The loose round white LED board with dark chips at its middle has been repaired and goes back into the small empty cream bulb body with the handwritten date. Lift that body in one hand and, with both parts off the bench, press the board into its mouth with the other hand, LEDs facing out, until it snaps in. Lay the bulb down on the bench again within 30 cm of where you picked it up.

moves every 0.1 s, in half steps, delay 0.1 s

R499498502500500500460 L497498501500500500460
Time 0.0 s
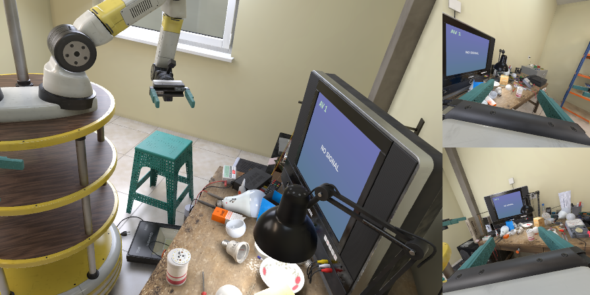C529 R396615395599507514513501401110e311524376 L471602501535507406406499465110e455512549

R509502500499500502460 L504504493500500500460
R524506497498498504460 L513512480502498501460
R548510497498496508500 L526524462505494503500
R568516496496494511500 L537534445509492505460
R581520494495492513500 L546540434511492506460
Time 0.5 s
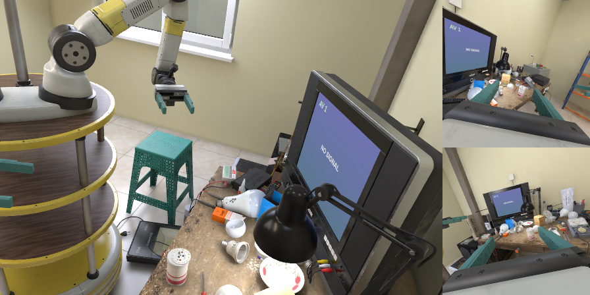C529 R404617394598512516516500401110e316524376 L476607495537510408407498463074e458513546

R589520492496492516500 L548544429511492506466
R591520493496494516460 L548546429511490506500
R592520494494494515477 L548546429511488506500
R591522493494492515500 L547546428512488507500
R591522493496492516500 L545546427512488507500
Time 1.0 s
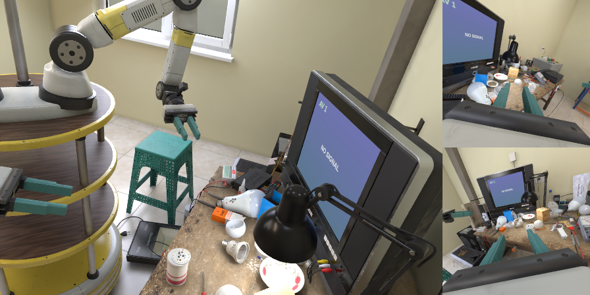C529 R430623392594526523524498403055e335522378 L490620474544521413411497454032e467517535

R590520490496492516500 L543546426514488508500
R589520492494492515500 L541546425516486509500
R591520493494494515500 L540546424516486509500
R592520491496494516500 L537548424515486510500
R589520492496492516500 L535548424517484511500
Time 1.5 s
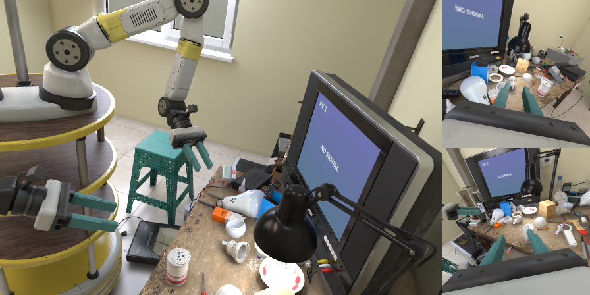C529 R456629389587540529532499405055e354524383 L503633453551536422417497444032e475521517

R589520492494492515500 L534548423518482510500
R589520492494494515500 L532550422518484510500
R589520492494494515500 L533550424519484511500e504514411
R581526494495494513500 L530550432516484509500e503522420
R568534501495496509500 L527554446512488507500
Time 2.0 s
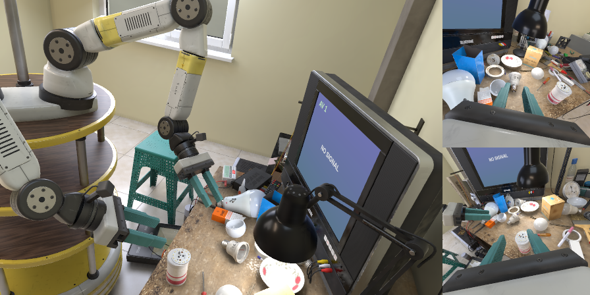C529 R482636387577554533540500408055e376531391 L513648431557553437427499432032e478525494

R549540506497498505500 L520554463507494504500
R531540510 L513548480
R518532508 L509538491
R511520506 L505524496
R503510504 L501512498
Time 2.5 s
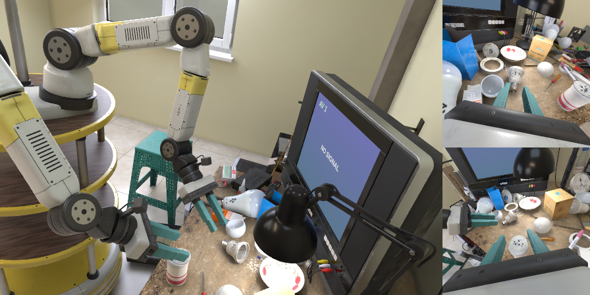C529 R493646388574558534541500409055e388544397 L518662423558557442430500429032e481536483

R499502502
hold
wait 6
R496496503 L497496501
hold
R495496502 L497496501
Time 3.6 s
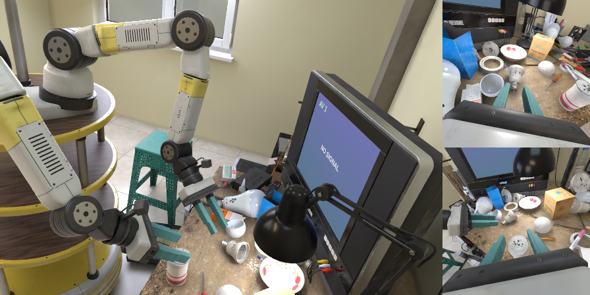C529 R494647389575557534541500409055e388545397 L518663423558557442430500429032e481538482

hold
hold
R499498502 L497498501502498501500
R499500502 L498500499505498503500e491492475
R499504502 L497502496506498506500e481484448
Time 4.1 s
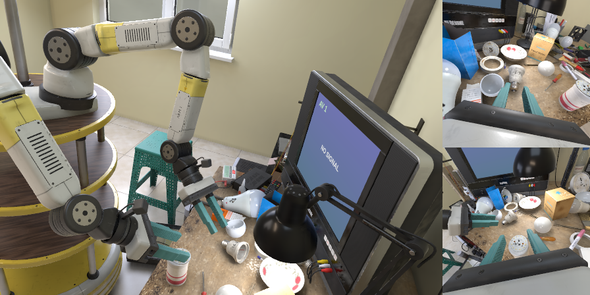C529 R493647389575557534541500409055e388545396 L518663423558558443430500428032e481537482

R500506500 L497506496507496508500e464478407
R502506501 L503502495509494509500e447476380
R501508503 L506498494510494508500e446480395
R501508503 L505498496510494508500e456488423
R501508503 L505502496508494507500e469494449
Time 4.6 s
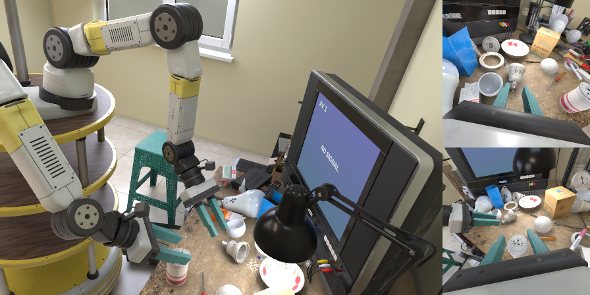C529 R494649389575557534541500409055e389547397 L519664421556566449433500426032e471532459

R501508503 L506508494508494507500e480502466
R499506502 L507514495e492512477
R497504501 L509518491
R498502499 L511522492
R497502501 L512522491
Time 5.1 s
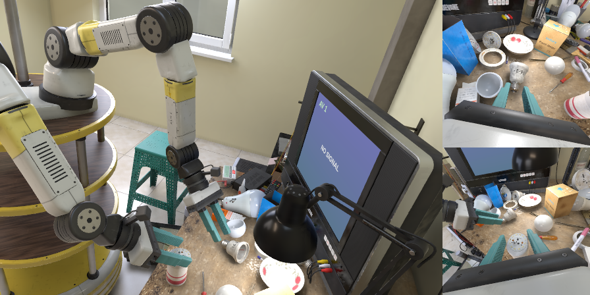C529 R495652389575557534541500409055e389550397 L521667420554571454435500424032e466533451

R497502501 L508520493
R497500501 L506514494
L502506496
hold
hold
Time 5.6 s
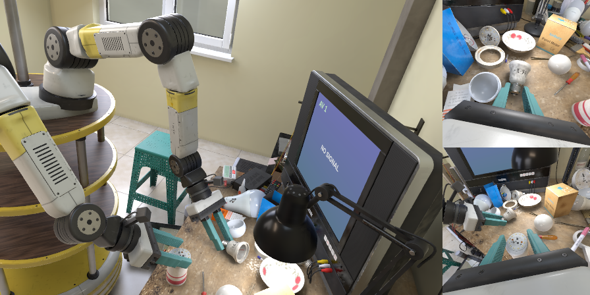C529 R495652389575557534541500409055e389550396 L524672417554571454435500424032e468538449

R497500501500500500497 L499498502500500500497
L499498502500500500497
hold
hold
R497500501498500499497 L497498501500500500497
hold
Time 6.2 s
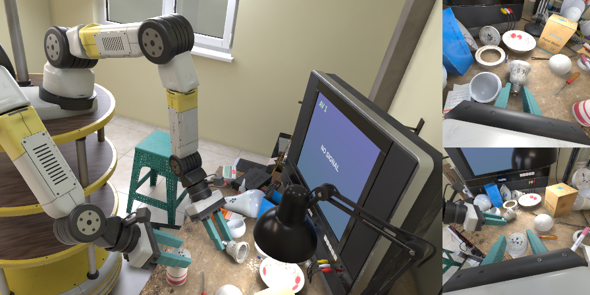C529 R495652389575557534541500409049e389550396 L524672418554571454435500424027e468538449

R497500501499500502496 L497496501500500500497
hold
L500498500500500500497
hold
L497498501500500500497
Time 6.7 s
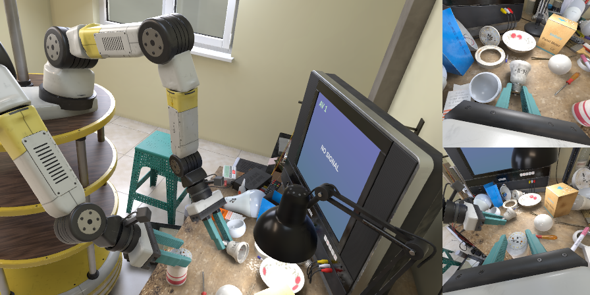C529 R495652389574558534541500409048e390550397 L524672417554571455435500424025e468538449

L497498501500500500497
L497498501500500500497
L497498501500500500497
L497498501500500500497
R496494503 L497486501
R496486503 L497468501500500500497
R499472502 L497446501496502498500
R499460502e501476510 L498430499489506494497
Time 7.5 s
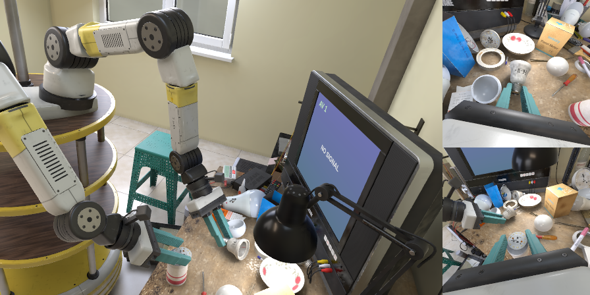C529 R495651389574558534541500409047e389549397 L524668417554571454435500424024e467535450

R499452506e502468513 L498430499482510490500
R502444513e499462513 L497442496474516486500
R504440518e499458515 L496452495469518485500
R506438522e499458518 L495454497467518484497
R506436522500498500500e500458521 L493452496467518484500
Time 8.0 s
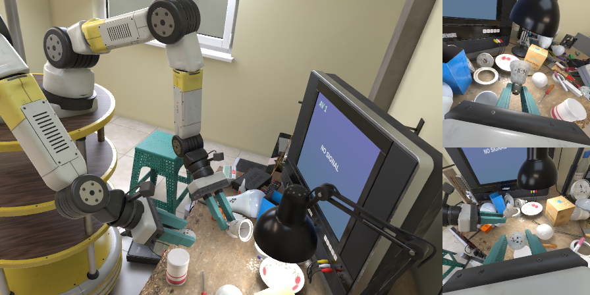C529 R496636392574558534541500409047e388538400 L524652417554553434426492433024e470528460

R507436524e499460522 L492454498470518484497
R507436524501498498500e497460521 L494454499470518484500
R506436526 L494452499467518484500
R506436526500498500500 L493452501467518484500
R505438523 L493452501470516484500
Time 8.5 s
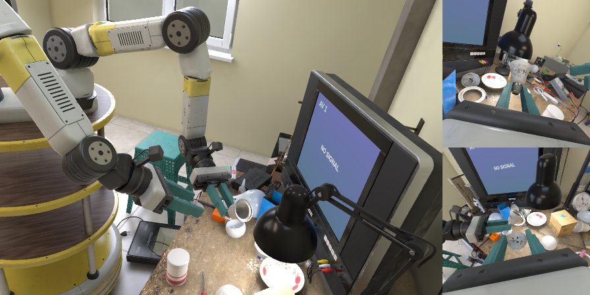C529 R498619399574557535542500409047e387525406 L522639416547523414414487450024e477535471

R507436524 L493452501470516484500
R505436523500498500500 L492452502467518484500
R507438524 L491452504467518484500
R507440524 L492452502469518485500
R505442523 L490452501469518485500e515540535
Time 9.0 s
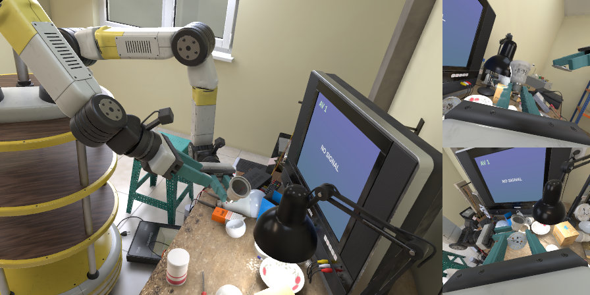C529 R501602405573558535543500410047e385514413 L520626416533490406406488469024e482545479

R505448521 L488454505470516484500e517542555
R505454521 L492454507470516484500e515542556
R504462518 L493456505472516485500e512542545
R504468514 L491462504477514487500e508536532
R502474513 L493472505482510492500e505530521
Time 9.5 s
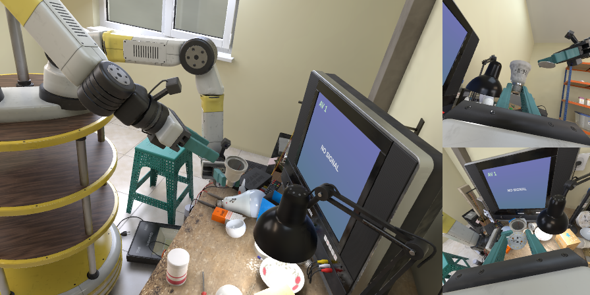C529 R503589410573558535543500410047e383506419 L519614417514461409401496486024e486556491

R500480509 L494478503485508494500e503526515
R499486506 L494482503489506494500e503520515
R499490506 L496488503493504496500e501514510
L496494503
hold
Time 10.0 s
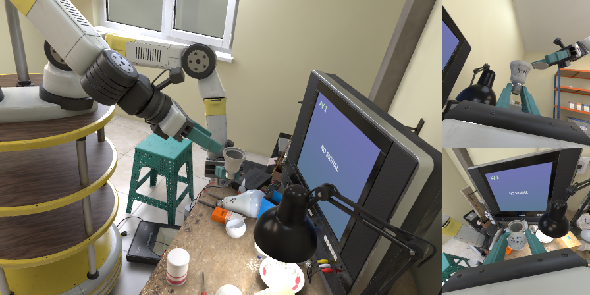C529 R504585412574558535543500410047e383504422 L518610418507451413400500492024e487561496

hold
hold
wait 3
R512500507
R528502515
R544506524
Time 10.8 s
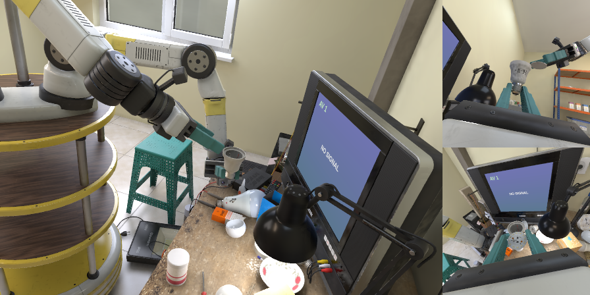C529 R506586413573558536544500410047e384505422 L518610418507451413400500492024e487561496

R554508527
R550512525
R534516517
R516516509
R503514504499500497507
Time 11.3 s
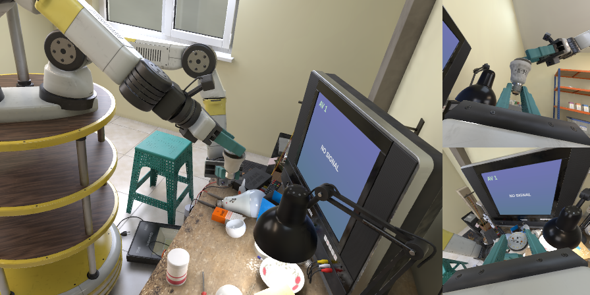C529 R519590419573558536544500410047e393513425 L518610418507451413400500492024e487561496

R497506501
hold
hold
hold
hold
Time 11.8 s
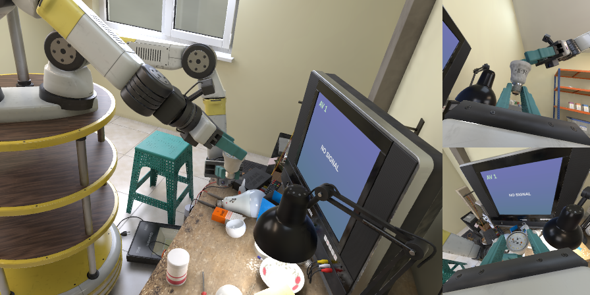C529 R519591419574557536544499410054e394515425 L518610418507451413400500492024e487561496

R497498501500500500497
hold
R496496503500500500497
R496496503500500500497
hold
R497498501500500500497
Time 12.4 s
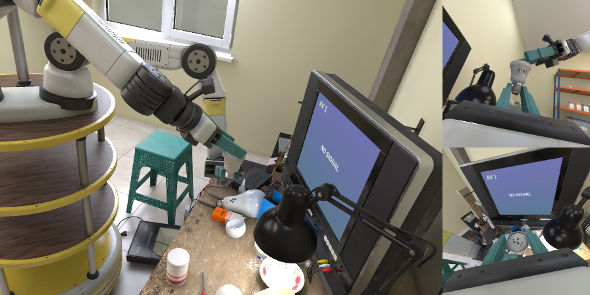C529 R519591419574558536544500410051e394515425 L518610418507451413400500492024e487561496

R497498501500500500497
R497498501500500500497
R496498500500500500497
R496498500500500500497
R497496501500500500497
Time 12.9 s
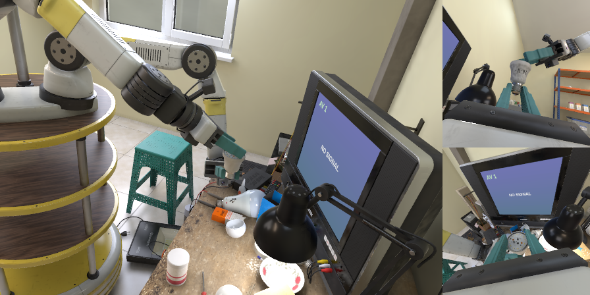C529 R519591419573558536544500410044e394515425 L518610418507451413400500492024e487561496

R496496503500500500497
R496498503501500498497
R497498501501500498497
R497498501500500500497
R496498503500500500497
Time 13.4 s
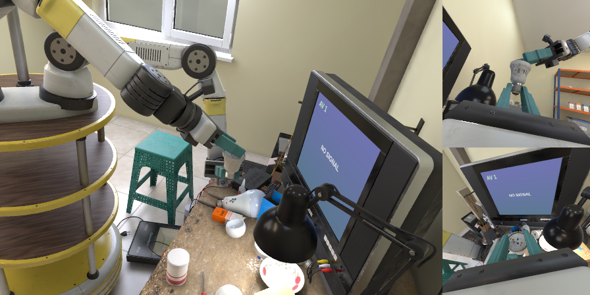C529 R519591419574557536544500410036e394515425 L518610418507451413400500492024e487561496

R497498501500500500497
R496498500500500500497
R496498503500500500497
R497498501500500500497
R497498501498500499497
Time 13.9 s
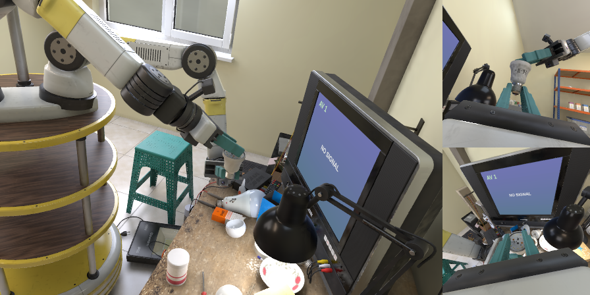C529 R519591419574558536544500410029e394515425 L518610418507451413400500492024e487561496

R497498501498500499497
R497496501500500500497
R497498501500500500496
hold
R496508503
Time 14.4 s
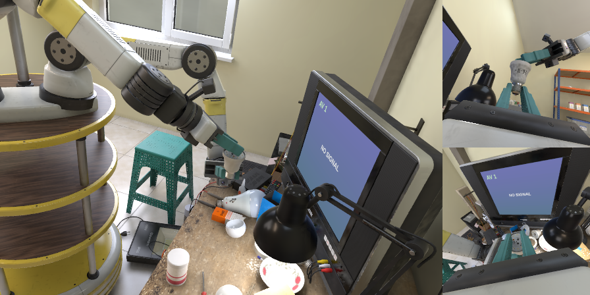C529 R519591419574558536544500410022e394515425 L518610418507451413400500492024e487561496

R498516504
R498522504
R495528502
R493534501
R491540500
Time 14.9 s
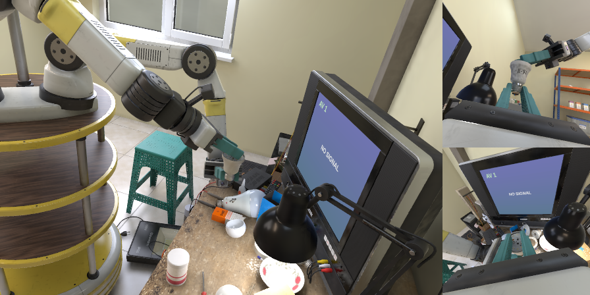C529 R519594420574556536544499410022e394516424 L517611418507452412400499492025e487561496

R491542500
R491544500
R491542500
hold
R491540500
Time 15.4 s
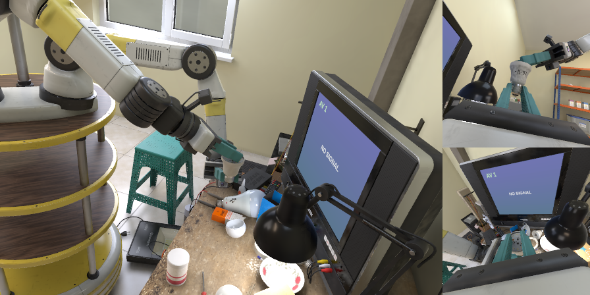C529 R519596420575555537544500410022e394517422 L517612419507454412400499492025e487561496

hold
R491538500e518518512
R491526500
R493508501
R490482497
R482458495 L498492499
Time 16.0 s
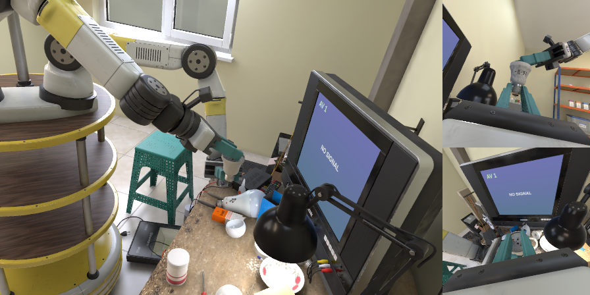C529 R519594420575555536544500410022e394516423 L518611418507452412400500493025e487561496

R458454481 L498508499505496503500
R434460471 L496522498515494506500e500494516
R427472467 L499532497522492510500e499486527
R436478471 L502540496527488513500e498476517
R446484477 L500544496532486513500
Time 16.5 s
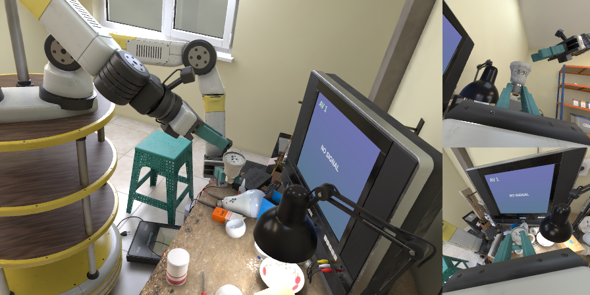C529 R507585414574557535543499410022e385505423 L518613417512459410401497488024e487558499

R458488481 L500546496532486513500
R470490488 L500546496532486513500
R481494494 L500544496532486513500
R489496499 L502544496533486514500
L501544498533486514500
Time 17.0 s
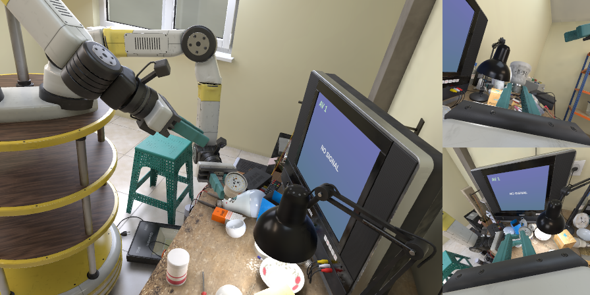C529 R498582409574558536544500410022e378500420 L519624416527486405404491474024e485548498

L499542497532486513500
L499544497532486513500
L499544497532486513500
L500542500532486513500
R496498500 L500542500532486513500
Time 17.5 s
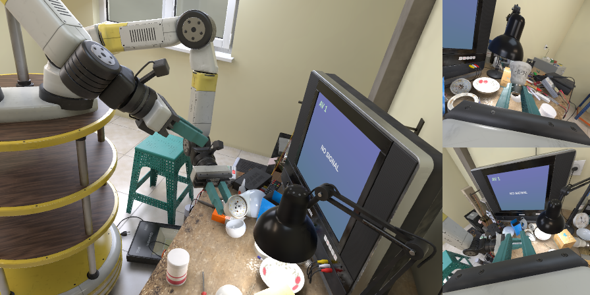C529 R497582409574558536544500410022e378500420 L520639415540522411410489457024e482537492

L497542501532486513500
L497542501533484514500e478470440
L499542502533484514500e474474431
L499540502532486513500e475480434
L499542502532486513500e475488438
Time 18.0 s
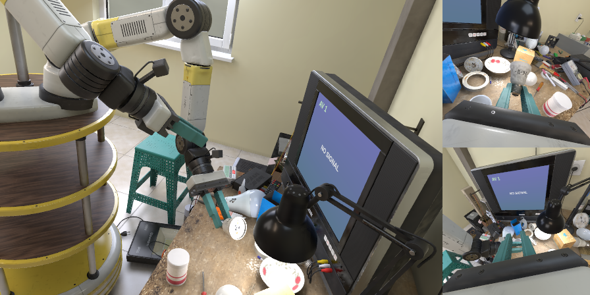C529 R497582409574558536544500410022e378500420 L520651415546553429419493442024e477529478

L499548502528486511500
L496554503522488510500
L496556503513494505500
L497552501
L499538502
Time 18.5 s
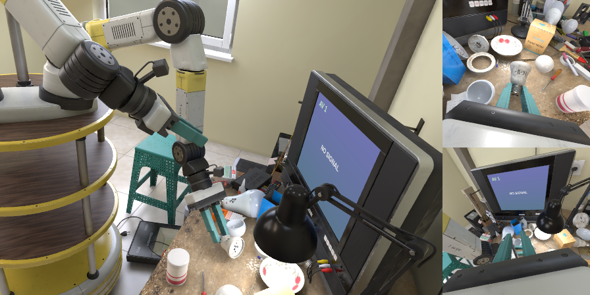C529 R497582409574558536544500410022e378500420 L520666415546572448426500433024e473531464

L497522501
L497508501
hold
hold
L498498499500500500510
L498498499500500500508
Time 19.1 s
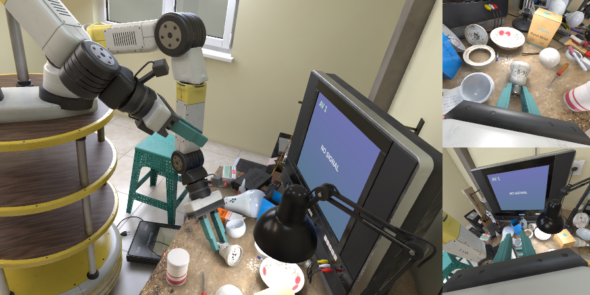C529 R497582409574558536544500410022e378500420 L520672415547572448426500433024e475537463

hold
hold
L495492504
L490480510
L483466518
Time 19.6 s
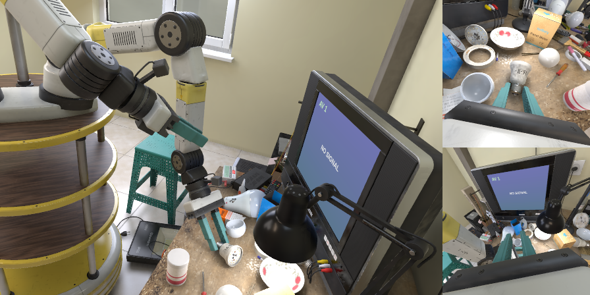C529 R497582409574558536544500410022e378500420 L519671416546572448426500433032e474537463

L477452526
L473442528
L473442528
L478450524e486454525
L482458520
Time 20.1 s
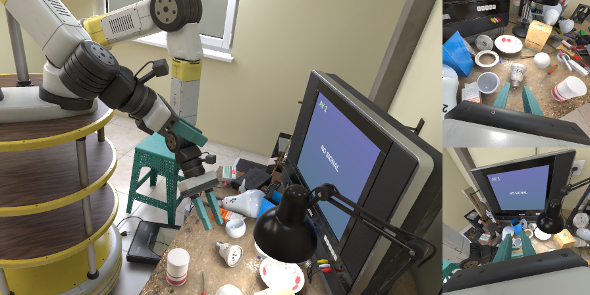C529 R497582409574558536544500410022e378500420 L513658423547572448426500433032e470523467

L487468516
L490478510
L493488505
hold
L497498501
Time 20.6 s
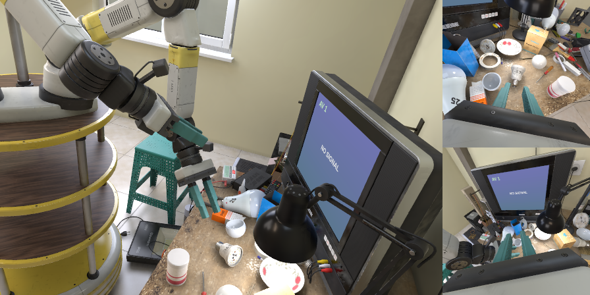C529 R497582409574558536544500410022e378500420 L511652426547572448426500433032e468516471

hold
hold
hold
hold
hold
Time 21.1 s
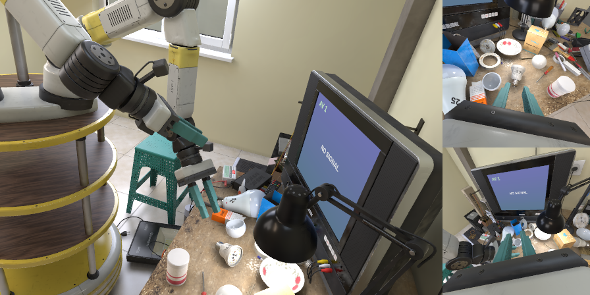C529 R497582409574558536544500410022e378500420 L511652426546572448426500433032e468516471

hold
hold
hold
hold
hold
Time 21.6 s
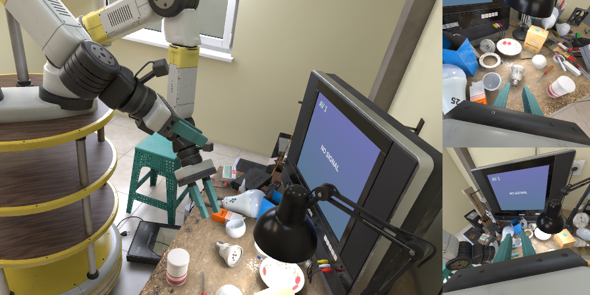C529 R497582409574558536544500410022e378500420 L511652426546572448426500433032e468516471

done
